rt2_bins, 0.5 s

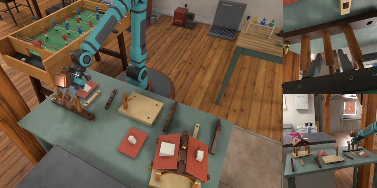R 676 142 89, 68 22 -70, -31 95 0, 42. Camera 879 903 825, -49 -50 -71, -72 70 0

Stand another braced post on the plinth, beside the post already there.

0 129 128 128 128 128 128 255
